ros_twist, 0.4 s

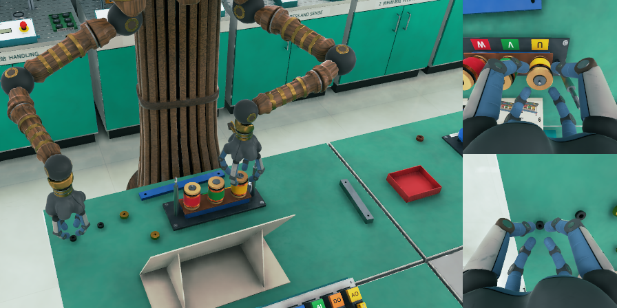R 636 -546 56, 0 0 -100, 64 77 0, 33, tips 0 -26 179, 27 0 179, 0 27 179, -26 0 179. L 600 65 140, 0 0 -100, -77 64 0, 67, tips 0 44 179, 43 0 179, 0 -43 179, -43 0 179. Base. Camera 1941 -467 1478, -71 26 -65, 30 95 6

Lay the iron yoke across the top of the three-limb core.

right_twist: {linear: {x: 0.000, y: 0.000, z: 0.000}, angular: {x: 0.00, y: 0.00, z: 0.00}}
right_gripper: {position: 0.033}
right_thumb: {thumb_x: 0.000, thumb_y: 0.000, thumb_z: 0.000}
right_index: {index_x: 0.000, index_y: 0.000, index_z: 0.000}
right_middle: {middle_x: 0.000, middle_y: 0.000, middle_z: 0.000}
right_ring: {ring_x: 0.000, ring_y: 0.000, ring_z: 0.000}
left_twist: {linear: {x: 0.001, y: -0.001, z: 0.026}, angular: {x: 0.00, y: 0.00, z: 0.00}}
left_gripper: {position: 0.073}
left_thumb: {thumb_x: 0.000, thumb_y: 0.000, thumb_z: 0.000}
left_index: {index_x: 0.000, index_y: 0.000, index_z: 0.000}
left_middle: {middle_x: 0.000, middle_y: 0.000, middle_z: 0.000}
left_ring: {ring_x: 0.000, ring_y: 0.000, ring_z: 0.000}
cmd_vel: {linear: {x: 0.000, y: 0.000}, angular: {z: 0.000}}
